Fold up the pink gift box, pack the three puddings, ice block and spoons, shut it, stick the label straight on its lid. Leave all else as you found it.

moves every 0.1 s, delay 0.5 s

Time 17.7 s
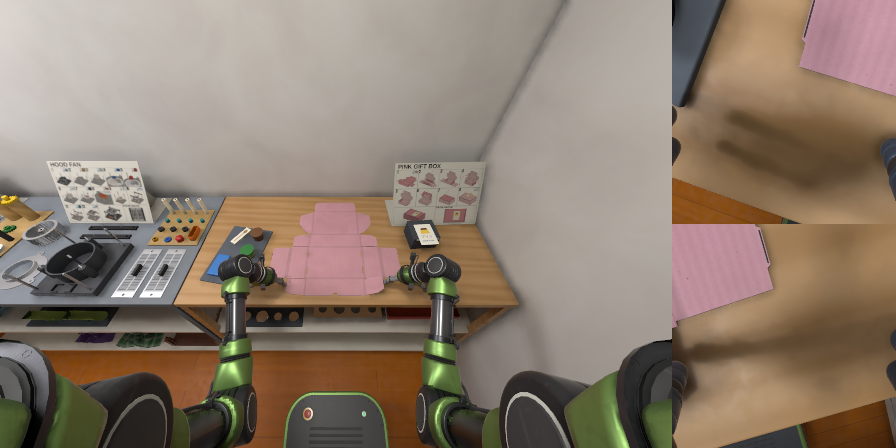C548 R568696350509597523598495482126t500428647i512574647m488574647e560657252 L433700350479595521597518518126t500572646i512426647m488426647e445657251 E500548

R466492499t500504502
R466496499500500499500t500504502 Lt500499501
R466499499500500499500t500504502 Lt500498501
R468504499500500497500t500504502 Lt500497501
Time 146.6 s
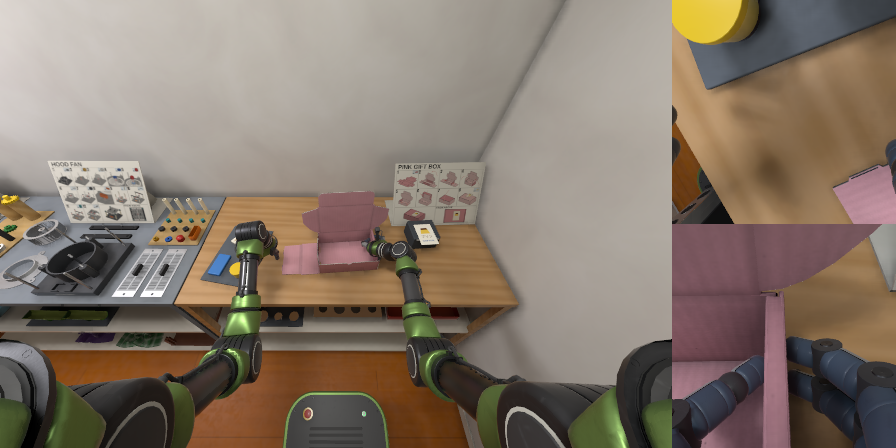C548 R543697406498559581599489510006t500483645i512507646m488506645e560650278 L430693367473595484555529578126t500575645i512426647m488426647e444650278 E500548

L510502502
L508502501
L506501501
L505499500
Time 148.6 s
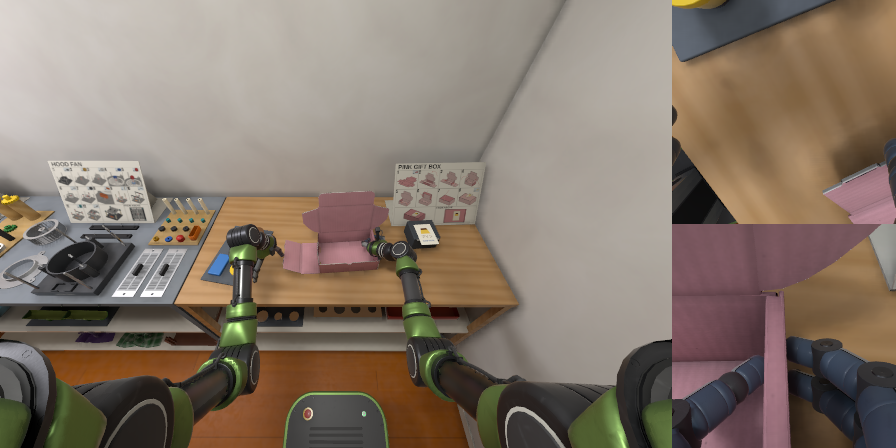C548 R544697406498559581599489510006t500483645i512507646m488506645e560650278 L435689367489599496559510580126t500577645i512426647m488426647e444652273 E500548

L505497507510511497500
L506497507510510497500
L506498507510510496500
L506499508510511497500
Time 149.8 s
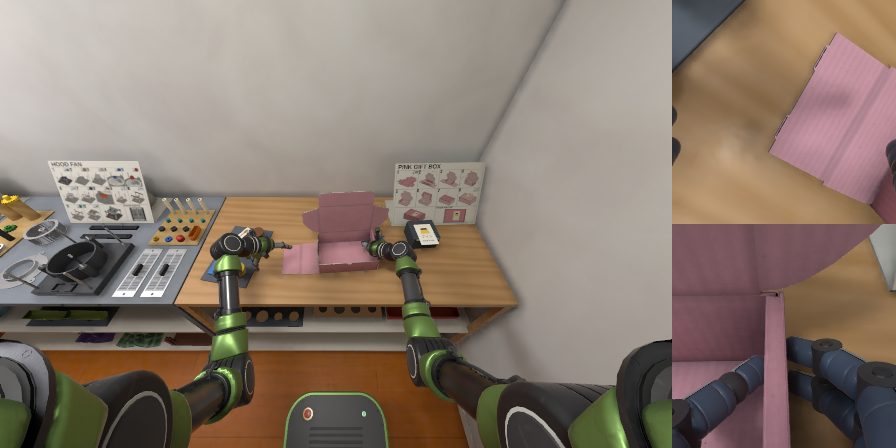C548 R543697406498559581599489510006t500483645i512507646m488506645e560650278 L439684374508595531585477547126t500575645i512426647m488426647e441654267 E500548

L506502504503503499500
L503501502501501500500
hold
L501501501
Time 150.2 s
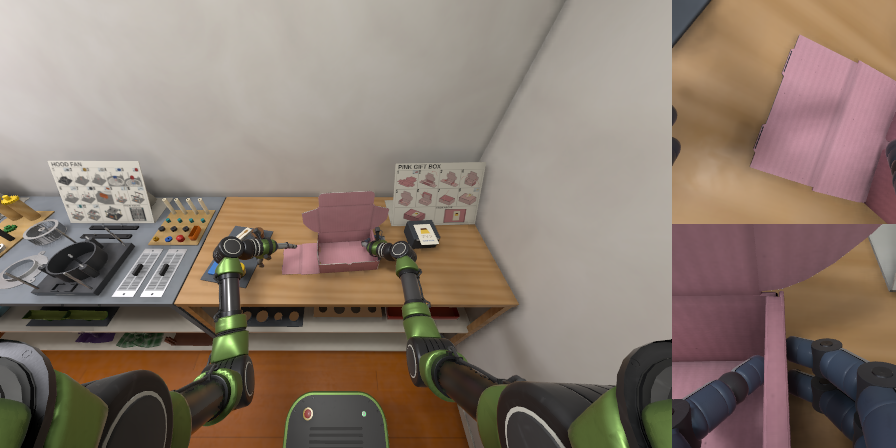C548 R543697406498559581599489510006t500483645i512507646m488506645e560650278 L444685377514590541590471533126t500575645i512426647m488426647e441654267 E500548

hold
hold
hold
L501502501
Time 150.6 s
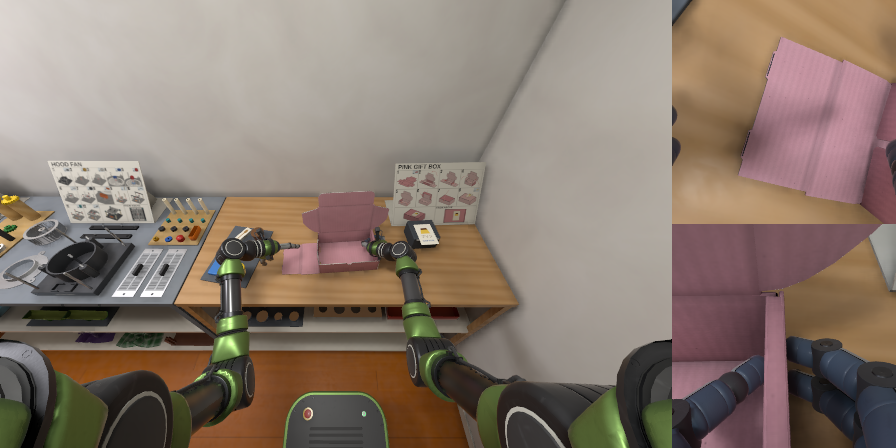C548 R543697406498559581599489510006t500483645i512507646m488506645e560650278 L446685378516588544591469528126t500575645i512426647m488426647e442654266 E500548

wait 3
L497499499496496502500
L494496497493492505500
L491494495489488507500
L489493494487485508500
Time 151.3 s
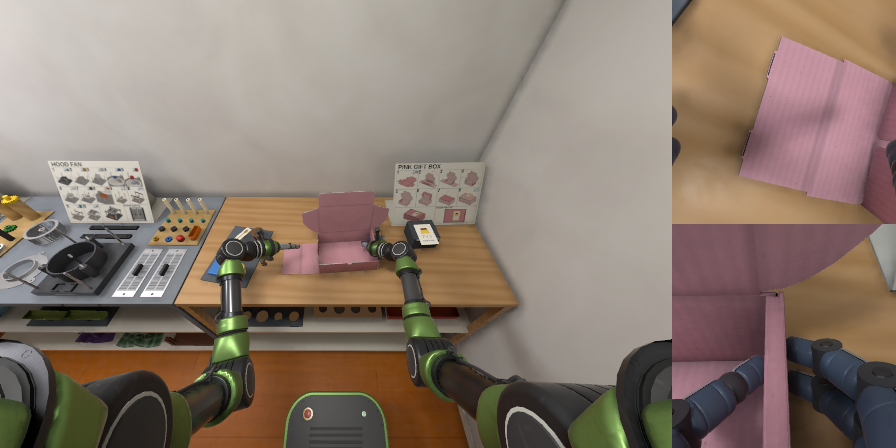C548 R543697406498559581599489510006t500483645i512507646m488506645e560650278 L446686378516588544591469528126t500575645i512426647m488426647e442654266 E500548

L488493493485484509500
L487492493485483510500
L486492493485483510500
L487492493484483510500
L486493493484483510500
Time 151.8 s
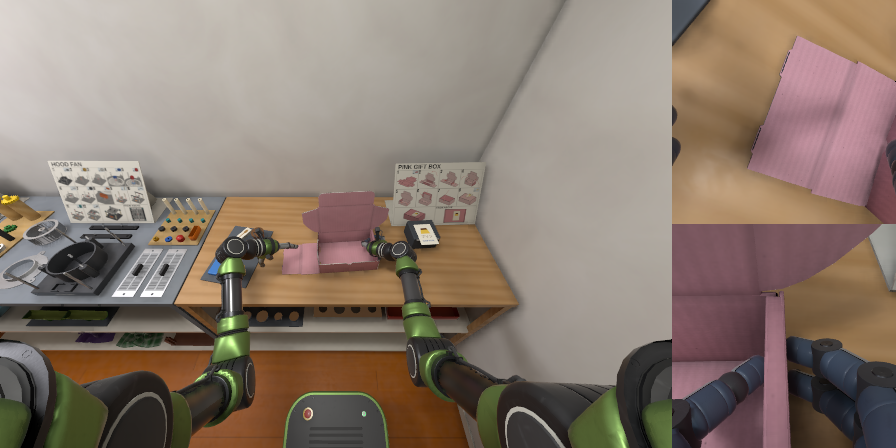C548 R543697406498559581599489510006t500483645i512507646m488506645e560650278 L444685376510592539590475537126t500575645i512426647m488426647e442654266 E500548

L487493494484483510500
L487495493485483510500
L487498493485483509500
L488511494486485509500
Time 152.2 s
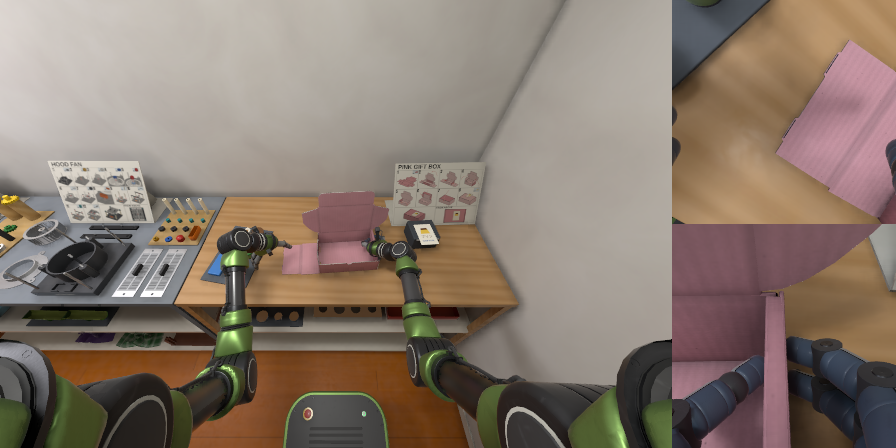C548 R543697406498559581599489510006t500483645i512507646m488506645e560650278 L439682373494597523582492556126t500575645i512426647m488426647e443653269 E500548

L490525495488487507500
L494534497492492505500
L498535499
L501525500
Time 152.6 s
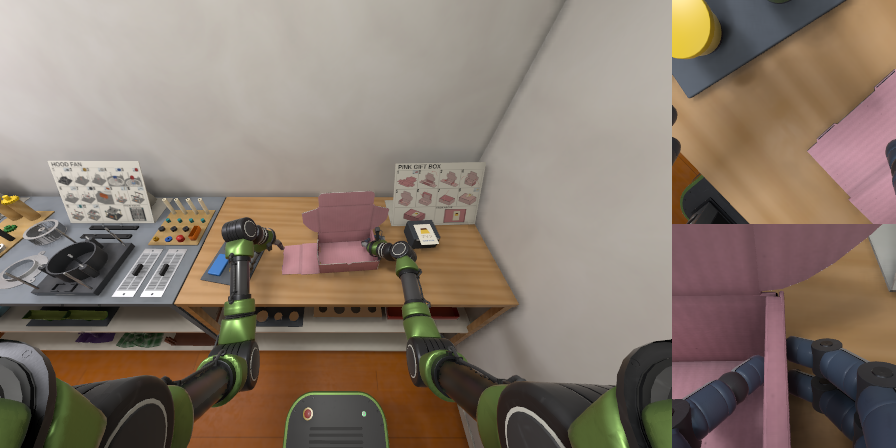C548 R543697406498559581599489510006t500483645i512507646m488506645e559650278 L433680370481598503569512571126t500575645i512426647m488426647e443651276 E500548

hold
hold
hold
L501501501
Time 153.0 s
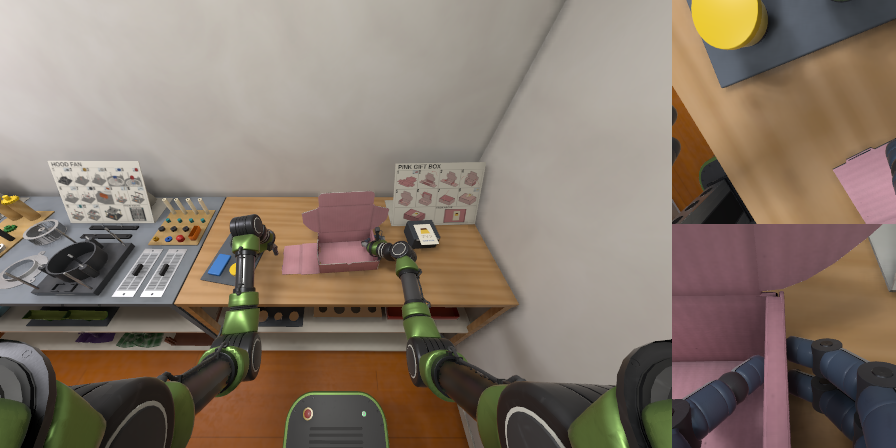C548 R543697406498559581599489510006t500483645i512507646m488506645e559650278 L429686367474595485556528578126t500575645i512426647m488426647e444649279 E500548

hold
L501504502
L502511502
L503516502
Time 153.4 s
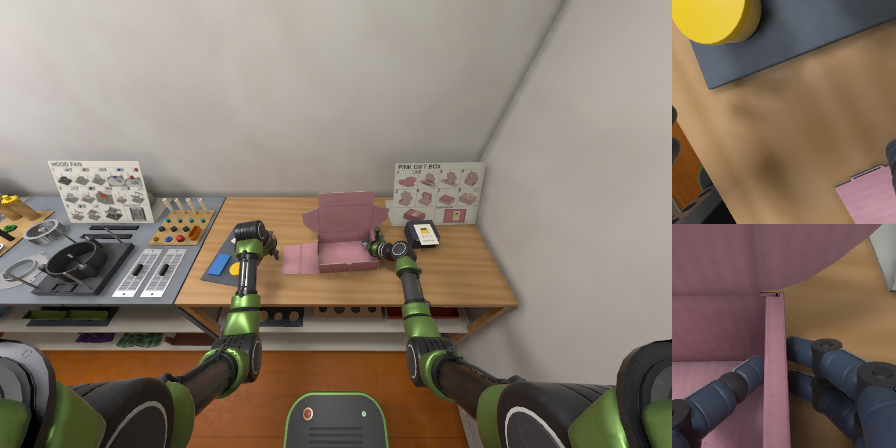C548 R543697406498559581599489510006t500483645i512507646m488506645e559650278 L429692367473595484555529578126t500575645i512426647m488426647e444650279 E500548

L504519502
L506516502
L509510502
L510505502
L510503501
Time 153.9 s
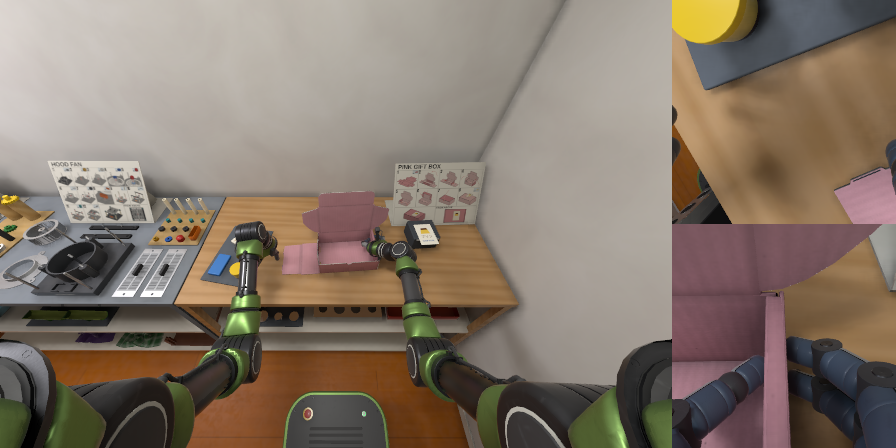C548 R543697406498559581599489510006t500483645i512507646m488506645e559650278 L429694367473595484555529578126t500575645i512426647m488426647e444650278 E500548

L508502501
L507502501
L506501500
L505499500t500502499
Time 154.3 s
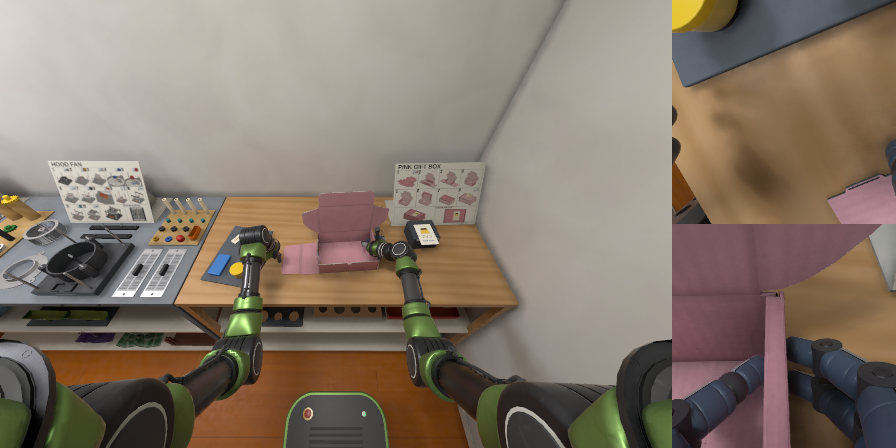C548 R543697406498559581599489510006t500483645i512507646m488506645e560650278 L431698368473595484555529578126t500575645i512426647m488426647e445650278 E500548

L504496499t500503499
L504493499500502499500t500504499
L504490500501501497500t500505498
L504490500502501495500
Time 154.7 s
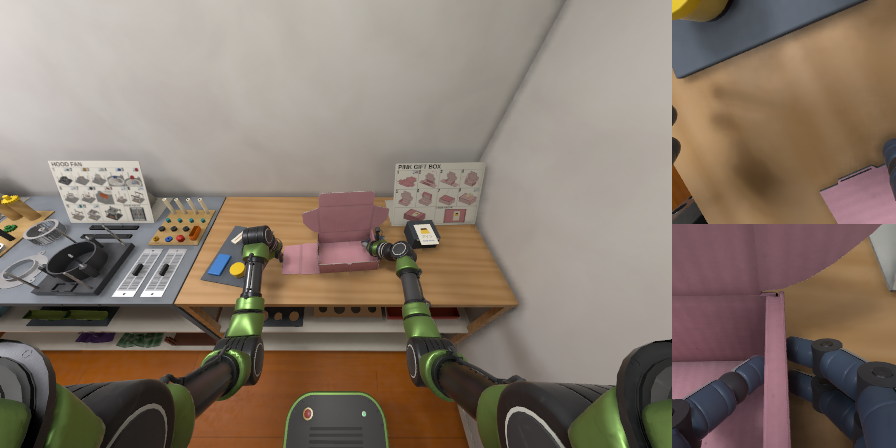C548 R544697406498559581599489510006t500483645i512507646m488506645e560650278 L433698368473595485554528579126t500573646i512426647m488426647e445650278 E500548

L504489499503501494500t500506497
L504488499504501493500t500507497
L505487499504501491500
L507487499505501490500t500507497
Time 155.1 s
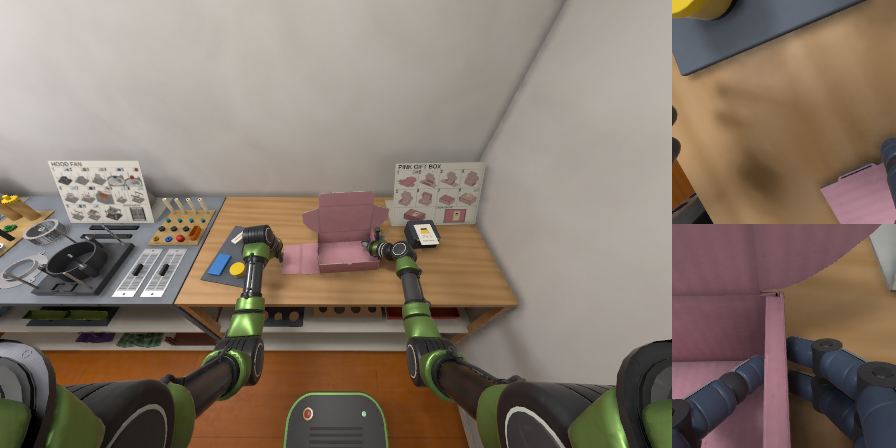C548 R544697406498559581599489510006t500483645i512507646m488506645e560650278 L433696368473595485554528579126t500572647i512426647m488426647e446650278 E500548

L507487500507503489500t500507497
L506487502509508489500t500508496
L504488504510512491500
L504491506509514493500
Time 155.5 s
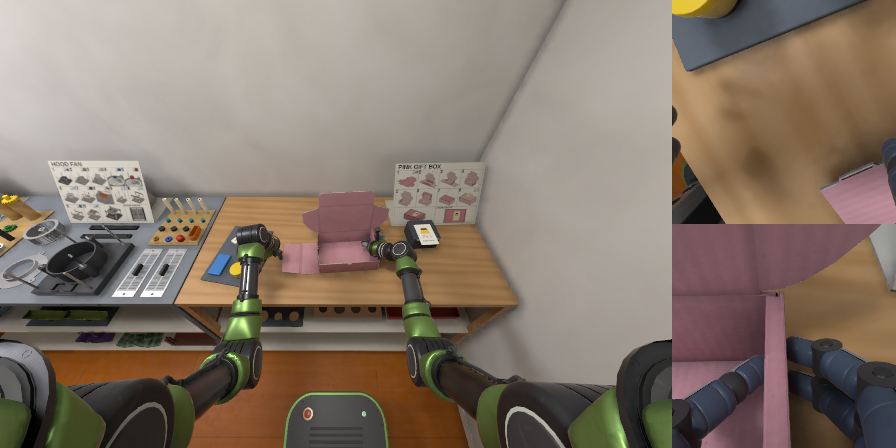C548 R544697406498559581599489510006t500483645i512507646m488506645e560650278 L434693367479597488555521581126t500573646i512426647m488426647e445651276 E500548

L502494506509513495500t500499500
Rm500498499 L502495506509512496500t500496502
L502496506509511496500t500495502
L504496507509511496500
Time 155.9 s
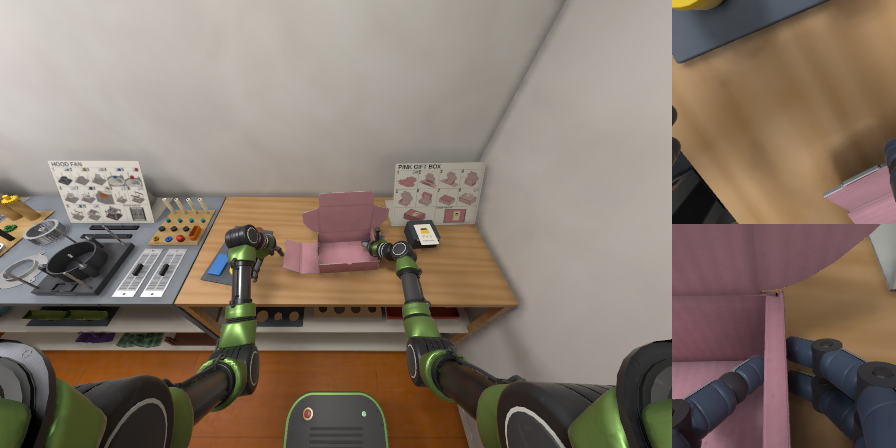C548 R544697406498559581599489510006t500483645i512507646m488506645e560650278 L435688367491600498560508580126t500576645i512426647m488426647e444652273 E500548

L505497507509510496500
L506497507510510497500
L506499507510511497500
L507500508511512497500
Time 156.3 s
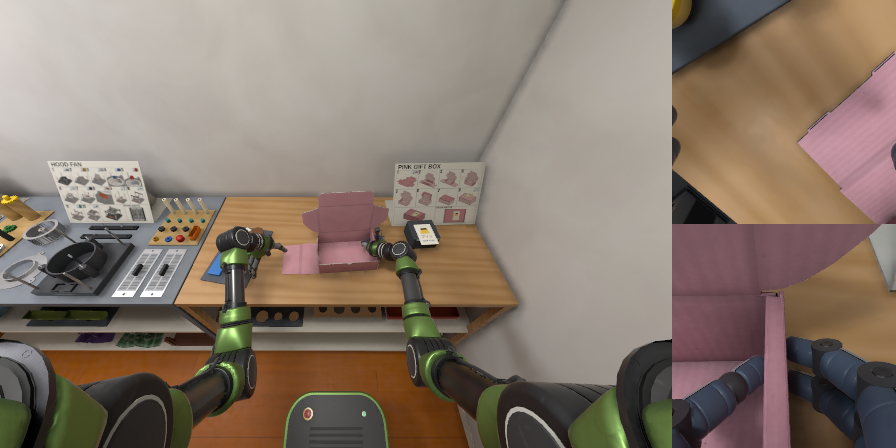C548 R543697406498559581599489510006t500483645i512507646m488506645e560650278 L436686369497600509572496570126t500577644i512426647m488426647e442653271 E500548

L508501510511512498500
L508502510511512498500
L510503510511512498500
L512504509510511498500
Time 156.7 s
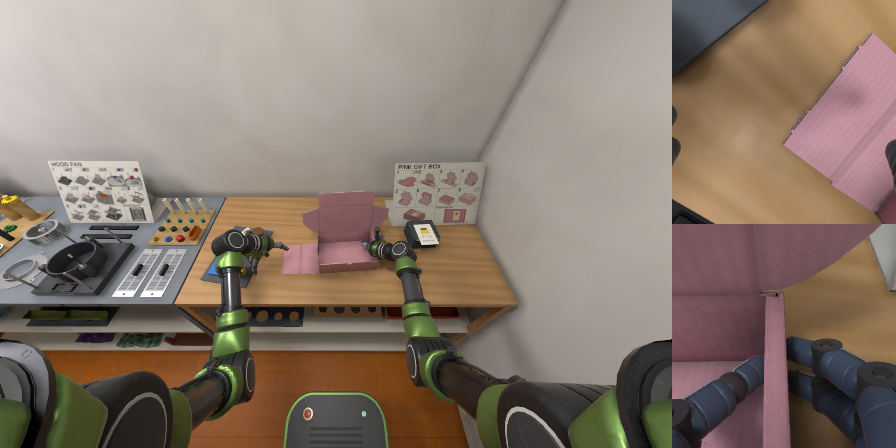C548 R543697406498559581599489510006t500483645i512507646m488506645e560650278 L437684371503598521579485559126t500575645i512426647m488426647e442653269 E500548

L514504509510510498500
L516505509510509499500
L513504508508507499500
L509503505
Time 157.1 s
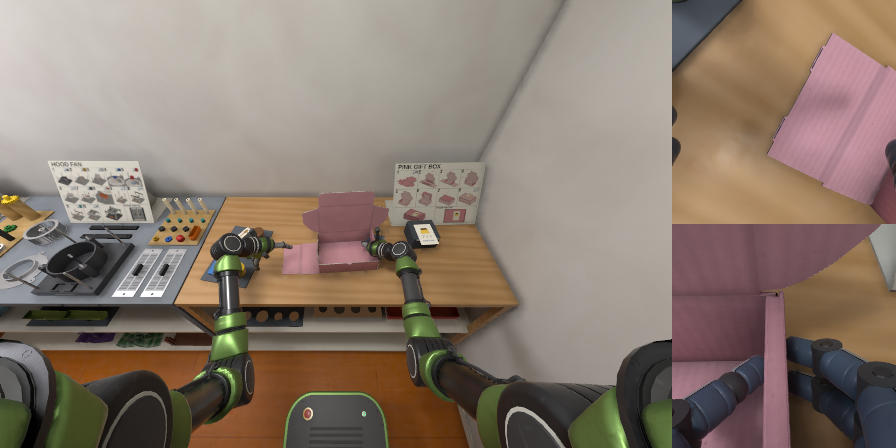C548 R543697406498559581599489510006t500483645i512507646m488506645e560650278 L440684374509594532586476545126t500575645i512426647m488426647e441653267 E500548

hold
hold
hold
L498499499496496502500
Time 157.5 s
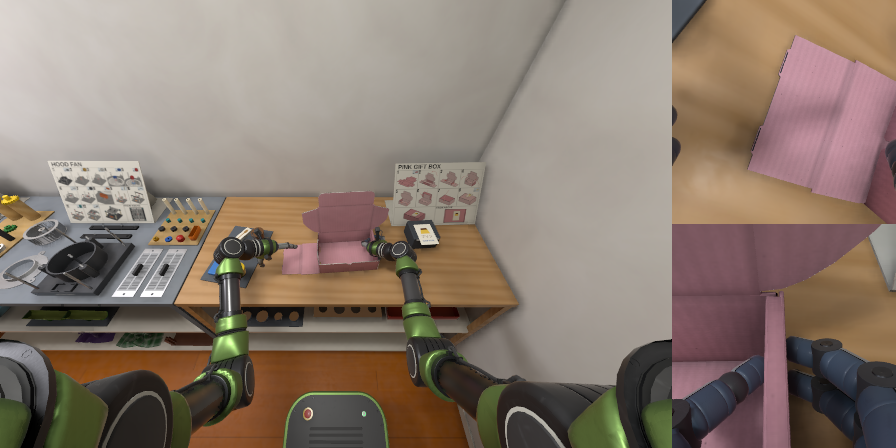C548 R543697406498559581599489510006t500483645i512507646m488506645e560650278 L444685377515590542590470531126t500575645i512426647m488426647e442654267 E500548

L494496497493492505500
L490494495489488507500
L488493494487485509500
L488493493485484509500
L487492493485483510500
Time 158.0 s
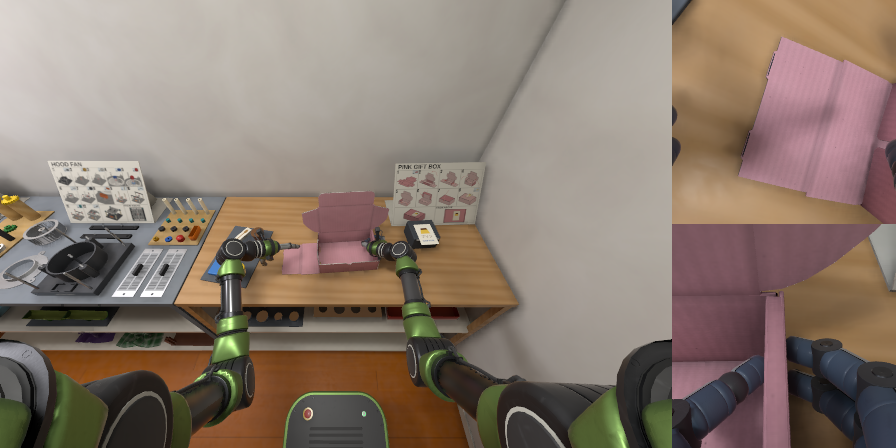C548 R543697406498559581599489510006t500483645i512507646m488506645e560650278 L446686378516588544591469529126t500575645i512426647m488426647e442654266 E500548

L487492493484483510500
L487492493484483510500
L487493493484483510500
L487493493485483510500
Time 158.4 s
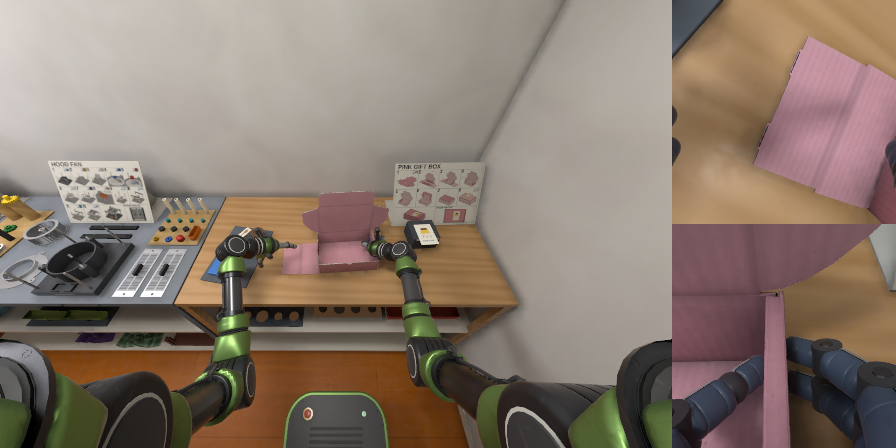C548 R543697406498559581599489510006t500483645i512507646m488506645e560650278 L442684376506593536588478542126t500575645i512426647m488426647e442654267 E500548

L486495493485483510500
L486498493485484509500
L488511494486485508500
L491525495488487507500
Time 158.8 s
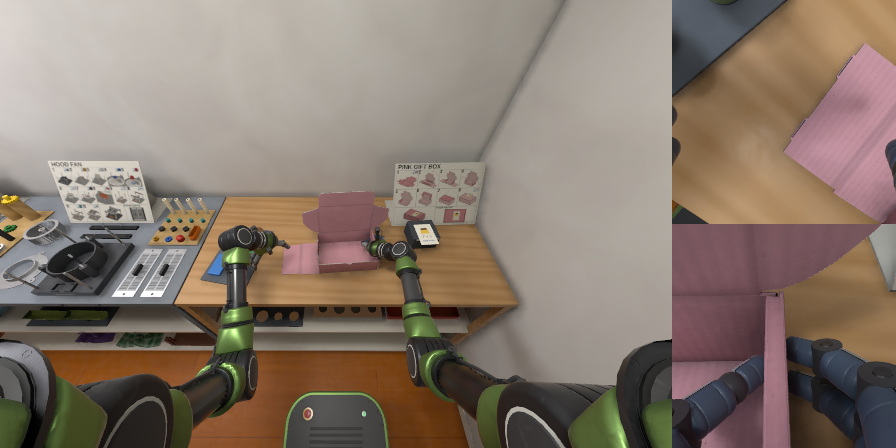C548 R543697406498559581599489510006t500483645i512507646m488506645e559650278 L437682372490598518580497561126t500575645i512426647m488426647e443652271 E500548

L495534497492492505500
L498535499496496503500
L500525500
L501514501
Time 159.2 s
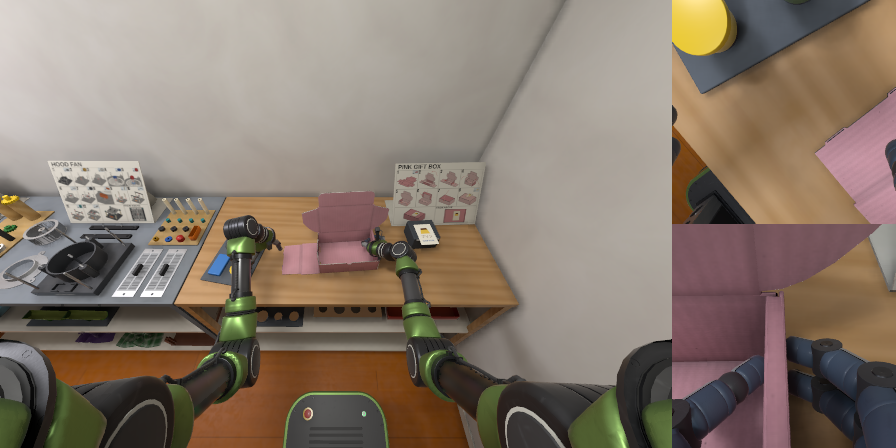C548 R543697406498559581599489510006t500483645i512507646m488506645e559650278 L432680369478598497565517574126t500575645i512426647m488426647e443650277 E500548

hold
hold
hold
L502507501
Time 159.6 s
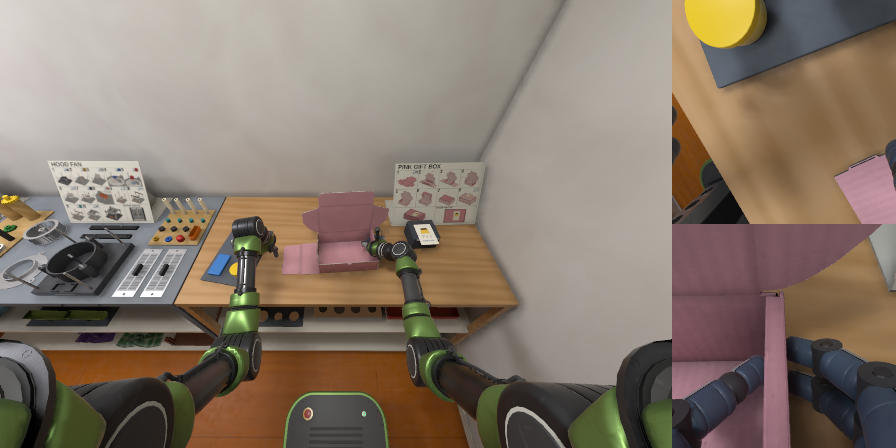C548 R543697406498559581599489510006t500483645i512507646m488506645e559650278 L429689367473595484555529578126t500575645i512426647m488426647e444649279 E500548

L503514502
L504519501
L504518502
L507513501
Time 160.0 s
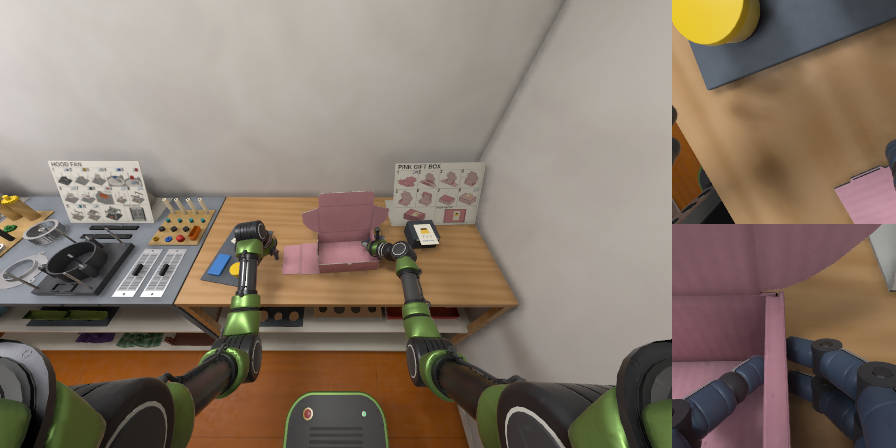C548 R543697406498559581599489510006t500483645i512507646m488506645e559650278 L429692367473595484555529578126t500575645i512426647m488426647e444650279 E500548

L509507502
L510503502
L509502501
L508502501
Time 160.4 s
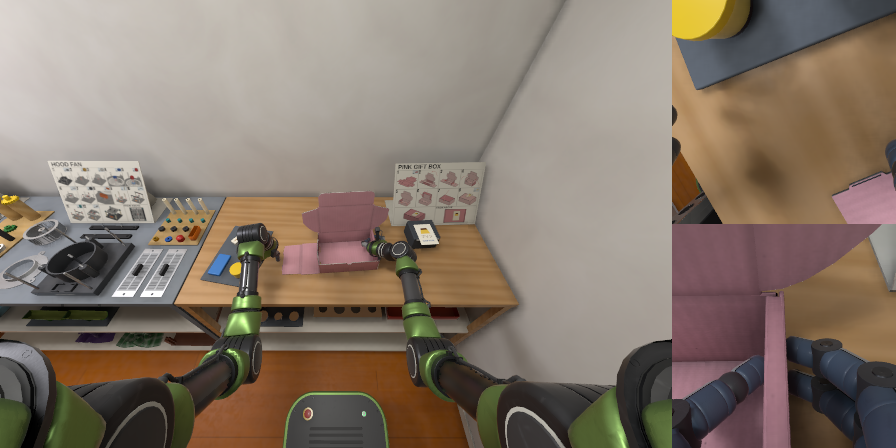C548 R543697406498559581599489510006t500483645i512507646m488506645e559650278 L430696367473595484555529578126t500575645i512426647m488426647e444650278 E500548

hold
L505500500t500502500
L504497500
L504494500499501499500t500504499
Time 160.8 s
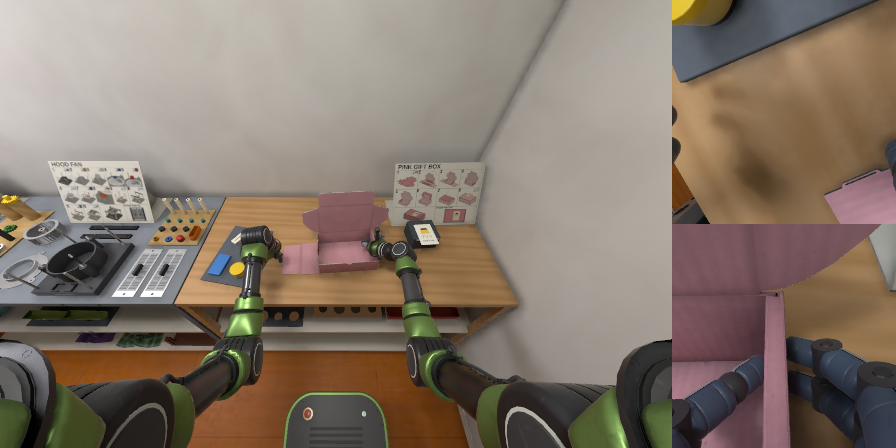C548 R543697406498559581599489510006t500483645i512507646m488506645e559650278 L432698368473595484555528579126t500575645i512426647m488426647e445650278 E500548

L504492500500501498500
L504490500502501496500t500505498
L504489499503501495500
L504488499503501493500t500506498
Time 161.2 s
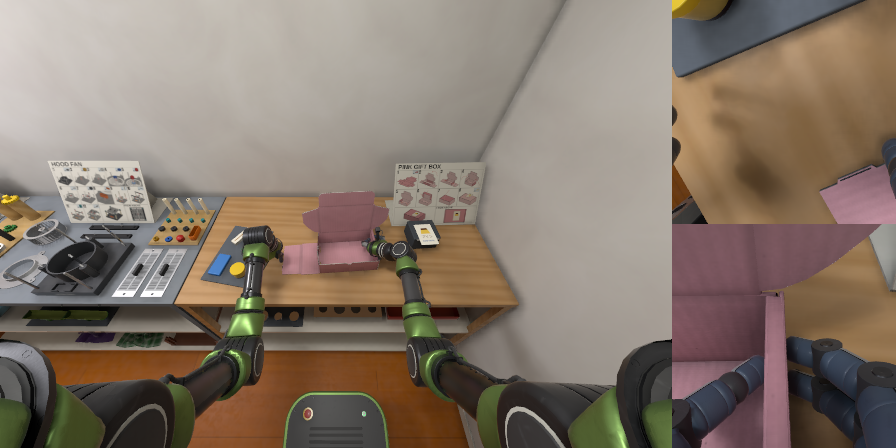C548 R544697406498559581599489510006t500483645i512507646m488506645e560650278 L433698368473595484554528579126t500573646i512426647m488426647e446650278 E500548

L505488499504501492500t500506497
L506488499505501490500t500507497
L507488499506502489500
L506487501508506489500t500507497
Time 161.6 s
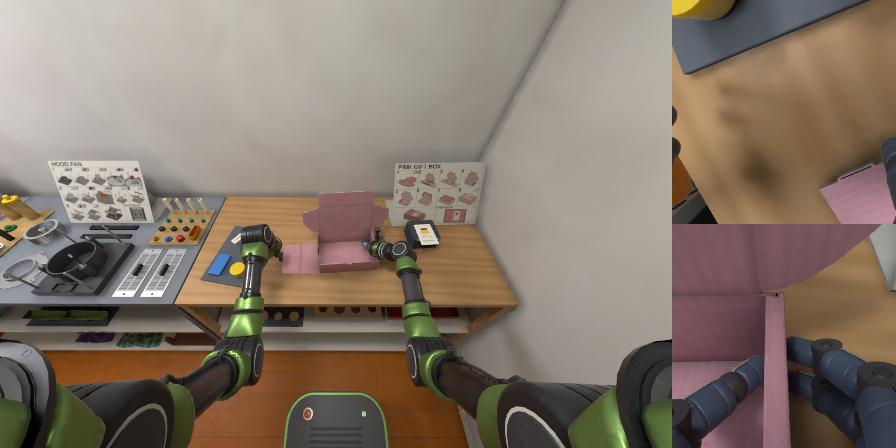C548 R544697406498559581599489510006t500483645i512507646m488506645e560650278 L433695367475596485554526580126t500572647i512426647m488426647e445650277 E500548

L505487503509510490500t500507496
L504489505510513492500t500507496
L504492506509513494500
L503494506509513496500t500499500
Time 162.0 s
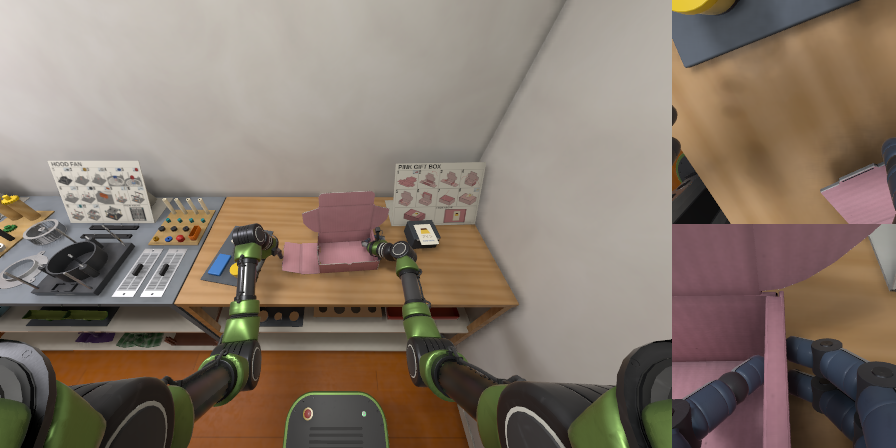C548 R544697406498559581599489510006t500483645i512507646m488506645e560650278 L434691367483598491556517581126t500573647i512426647m488426647e444651275 E500548

L502495506509512496500t500496502
L503496507509511496500t500495502
L504497507510511496500
L505497507510510497500
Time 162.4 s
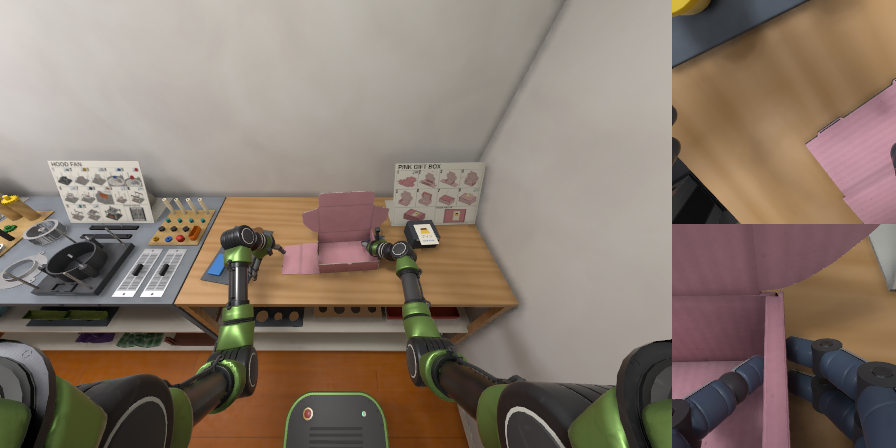C548 R543697406498559581599489510006t500483645i512507646m488506645e560650278 L436687368494600502565502576126t500579644i512426647m488426647e443652272 E500548

L506498507510510497500
L507499508510511497500
L508501509511512498500
L508502510511513498500
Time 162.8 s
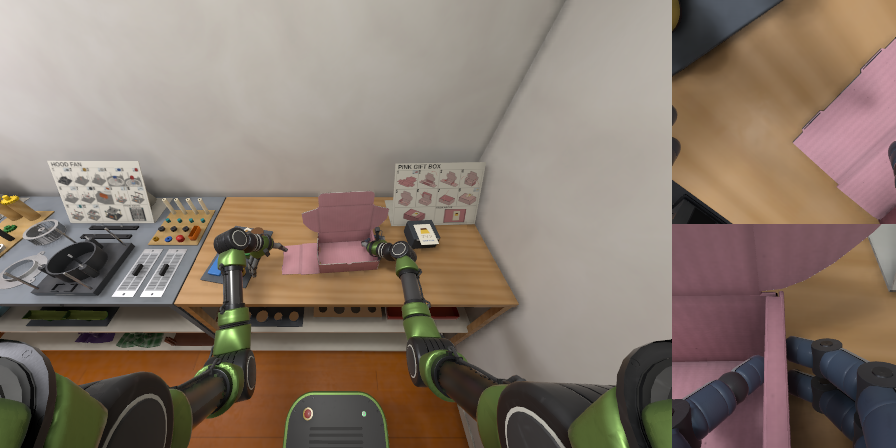C548 R543697406498559581599489510006t500483645i512507646m488506645e560650278 L436685370500599513575491566126t500576645i512426647m488426647e442653270 E500548

L509502510511513498500
L511503510510512498500
L513504509510510498500
L515505508510509499500
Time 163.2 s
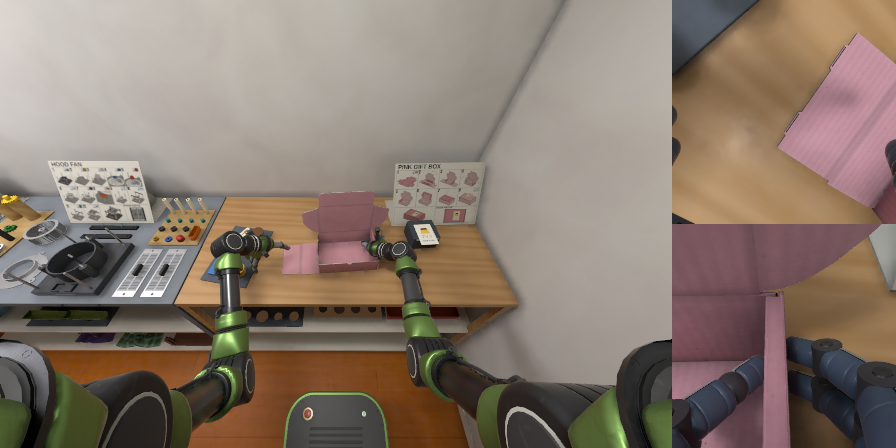C548 R543697406498559581599489510006t500483645i512507646m488506645e560650278 L438684372505597525582481555126t500575645i512426647m488426647e441653268 E500548

L515505508509508499500
L511503506
L506502504503503499500
hold
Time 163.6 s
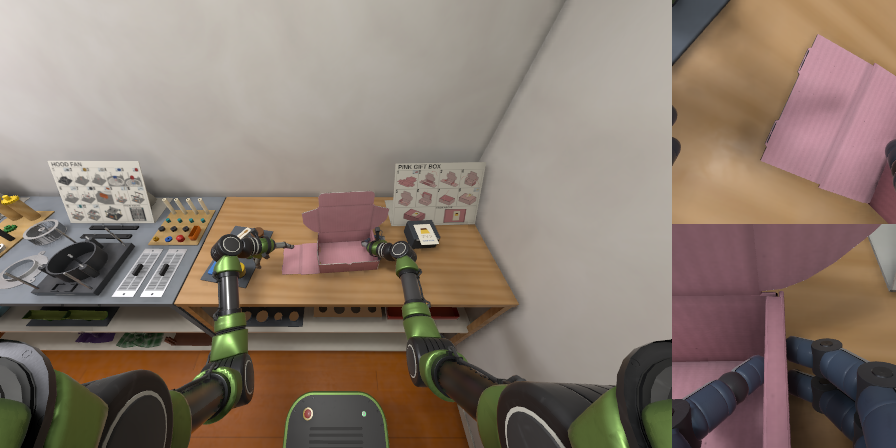C548 R543697406498559581599489510006t500483645i512507646m488506645e560650278 L441685376512593536588474539126t500575645i512426647m488426647e441653267 E500548

hold
hold
L497499499497496503500
L494497497493492505500
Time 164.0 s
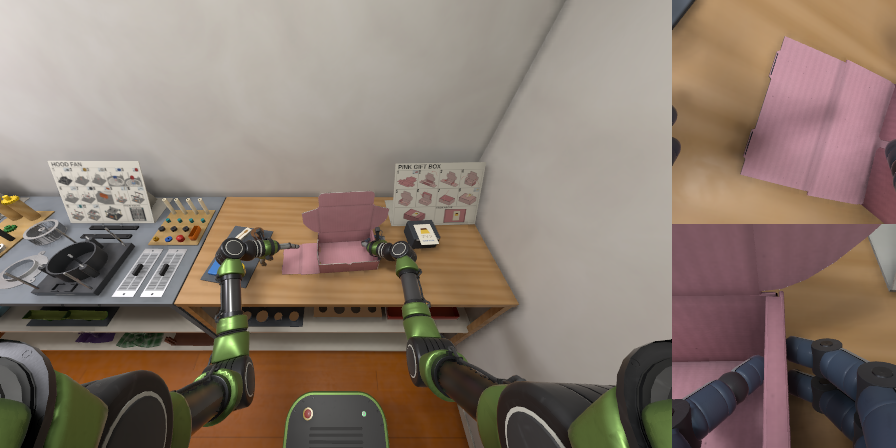C548 R543697406498559581599489510006t500483645i512507646m488506645e559650278 L445686378516589543591470529126t500575645i512426647m488426647e442654266 E500548

L491494495489487507500
L489493494486485508500
L488492493485484509500
L487492493485483510500
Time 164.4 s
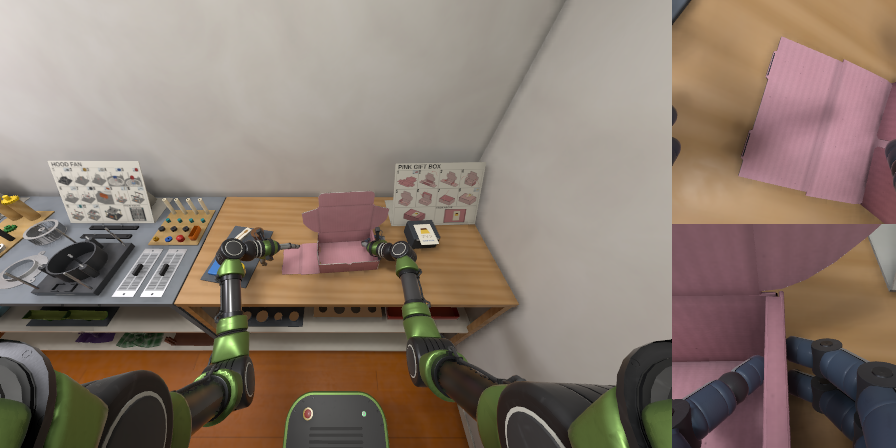C548 R543697406498559581599489510006t500483645i512507646m488506645e560650278 L445686378517588544591469528126t500575645i512426647m488426647e442654266 E500548

L487492493485483510500
L487493493484483510500
L486493493484483510500
L486493493484483510500
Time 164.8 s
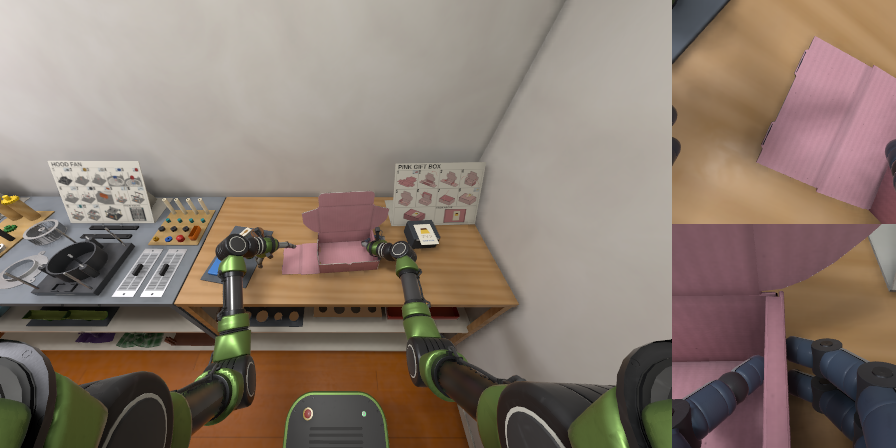C548 R543697406498559581599489510006t500483645i512507646m488506645e560650278 L442684375504594534587480544126t500575645i512426647m488426647e442654267 E500548

L487494493485483510500
L487498493485484510500
L489511494486485509500
L490525495488487507500
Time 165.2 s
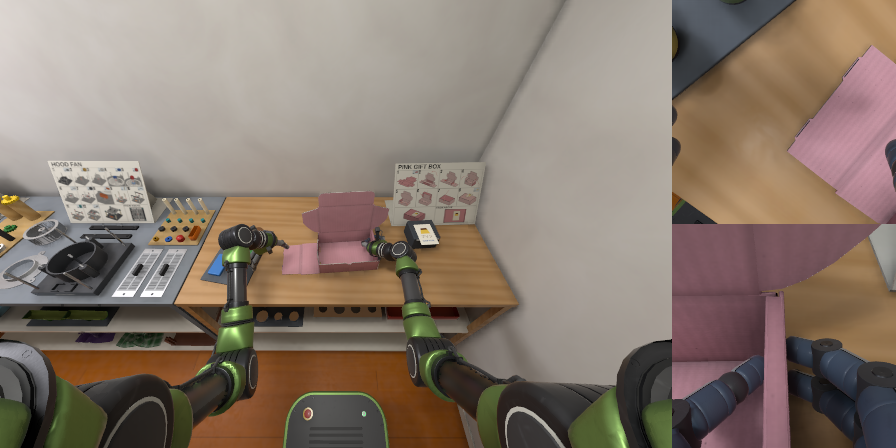C548 R543697406498559581599489510006t500483645i512507646m488506645e559650278 L436681372489598516578499563126t500575645i512426647m488426647e443653271 E500548

L494535497492492505500
L498535499
L501525500499499501500
L501513501
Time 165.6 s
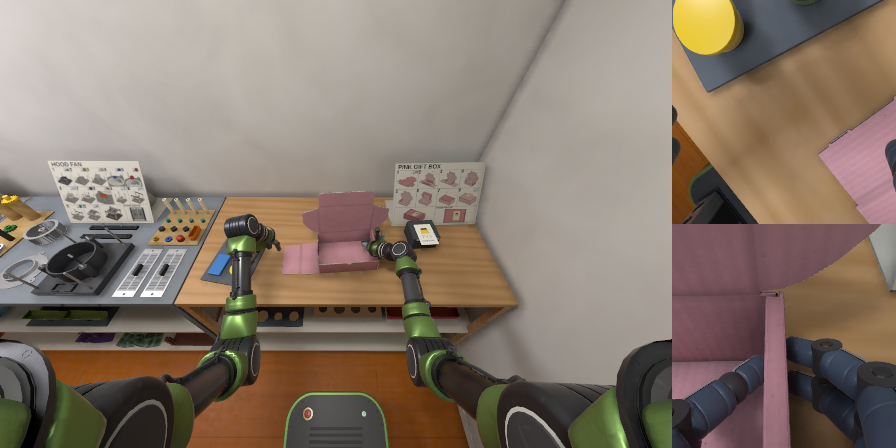C548 R543697406498559581599489510006t500483645i512507646m488506645e559650278 L431680369477597495564519575126t500575645i512426647m488426647e443650277 E500548

hold
L501502501
hold
hold
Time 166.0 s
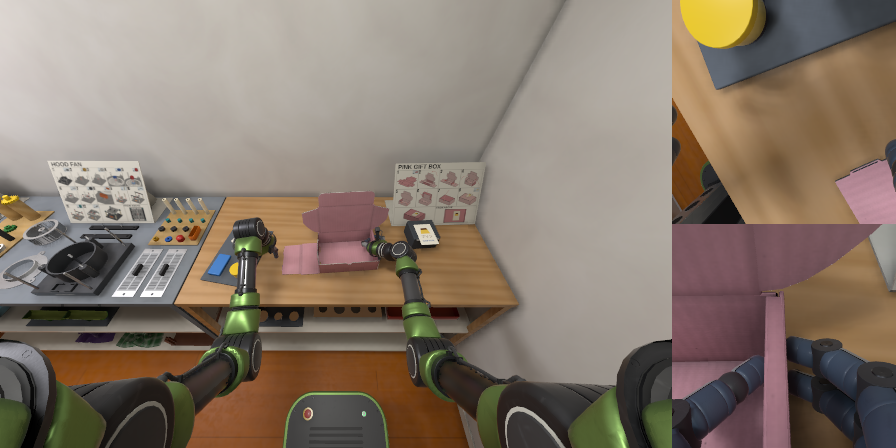C548 R543697406498559581599489510006t500483645i512507646m488506645e560650278 L429690367473595484555529578126t500575645i512426647m488426647e444649279 E500548

L500503502500504500500
L499505503500509500500
L498508504499513500500
L497509504499515500500
L497509504500515500500
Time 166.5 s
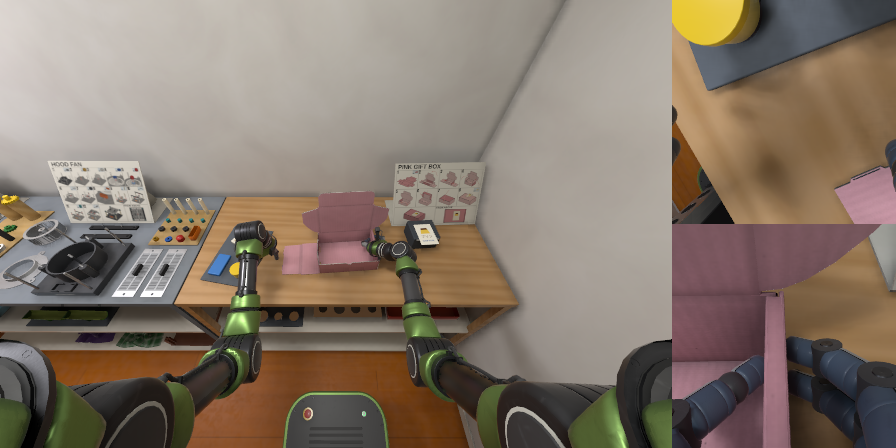C548 R543697406498559581599489510006t500483645i512507646m488506645e559650278 L429692367473595484555529578126t500575645i512426647m488426647e444650278 E500548

L498509503500512500500
L500511502500508500500
L501512502
hold
